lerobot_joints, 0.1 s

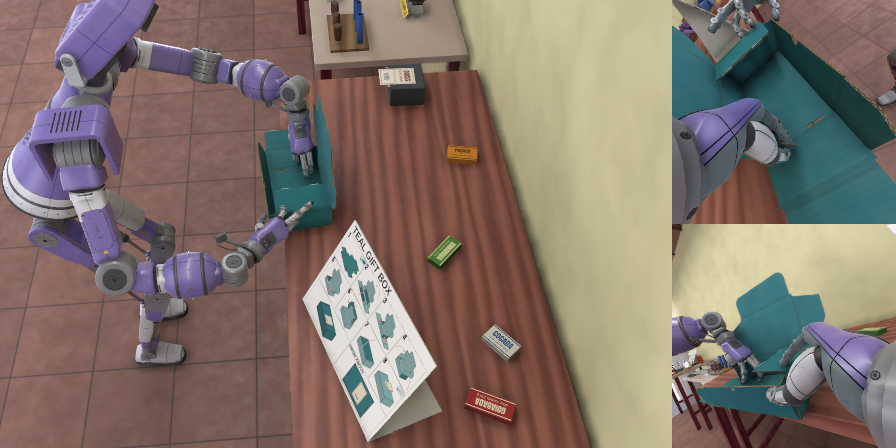R joints 28 33 -7 88 122 -46 -37, 495 -157 866, 10 91 -40, 90 9 43, 82, tips 19 14 124, 18 70 127, 4 153 102, -12 96 122. L joints 80 22 -53 66 68 -79 -56, 569 105 810, 1 25 -97, -9 96 25, 26, tips 12 -43 123, 22 -55 124, 3 -114 122, -13 -107 121. Torso joints 426. Base. Camera 593 -1410 2399, 3 62 -79, 100 -8 -2
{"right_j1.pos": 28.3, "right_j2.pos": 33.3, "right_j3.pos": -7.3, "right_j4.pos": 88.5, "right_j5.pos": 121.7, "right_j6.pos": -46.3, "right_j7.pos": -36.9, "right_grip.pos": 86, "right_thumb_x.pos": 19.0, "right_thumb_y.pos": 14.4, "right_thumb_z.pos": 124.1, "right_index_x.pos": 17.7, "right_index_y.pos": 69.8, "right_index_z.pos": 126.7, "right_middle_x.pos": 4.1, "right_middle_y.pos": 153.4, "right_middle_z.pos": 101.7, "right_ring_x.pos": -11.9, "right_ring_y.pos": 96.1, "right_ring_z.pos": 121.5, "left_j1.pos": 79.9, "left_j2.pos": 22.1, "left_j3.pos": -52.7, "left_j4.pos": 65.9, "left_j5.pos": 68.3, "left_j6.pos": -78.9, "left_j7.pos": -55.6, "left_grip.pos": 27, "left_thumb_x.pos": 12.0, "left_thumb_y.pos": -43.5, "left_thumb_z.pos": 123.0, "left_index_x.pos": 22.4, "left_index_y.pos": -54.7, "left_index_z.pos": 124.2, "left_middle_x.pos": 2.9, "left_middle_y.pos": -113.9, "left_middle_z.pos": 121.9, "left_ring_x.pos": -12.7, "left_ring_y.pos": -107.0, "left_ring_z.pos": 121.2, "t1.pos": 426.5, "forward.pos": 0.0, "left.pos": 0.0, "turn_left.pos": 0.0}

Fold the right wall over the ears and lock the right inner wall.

{"right_j1.pos": 31.5, "right_j2.pos": 32.7, "right_j3.pos": -8.7, "right_j4.pos": 85.8, "right_j5.pos": 120.8, "right_j6.pos": -46.8, "right_j7.pos": -36.3, "right_grip.pos": 85, "right_thumb_x.pos": 18.9, "right_thumb_y.pos": 14.2, "right_thumb_z.pos": 124.1, "right_index_x.pos": 17.6, "right_index_y.pos": 69.5, "right_index_z.pos": 126.6, "right_middle_x.pos": 4.1, "right_middle_y.pos": 154.2, "right_middle_z.pos": 100.9, "right_ring_x.pos": -11.9, "right_ring_y.pos": 97.1, "right_ring_z.pos": 123.5, "left_j1.pos": 80.2, "left_j2.pos": 21.1, "left_j3.pos": -54.1, "left_j4.pos": 63.8, "left_j5.pos": 66.9, "left_j6.pos": -79.5, "left_j7.pos": -55.8, "left_grip.pos": 11, "left_thumb_x.pos": 12.0, "left_thumb_y.pos": -59.8, "left_thumb_z.pos": 115.7, "left_index_x.pos": 20.9, "left_index_y.pos": -46.0, "left_index_z.pos": 120.8, "left_middle_x.pos": 4.9, "left_middle_y.pos": -105.7, "left_middle_z.pos": 125.9, "left_ring_x.pos": -12.6, "left_ring_y.pos": -107.2, "left_ring_z.pos": 121.1, "t1.pos": 426.1, "forward.pos": 0.0, "left.pos": 0.0, "turn_left.pos": 0.0}
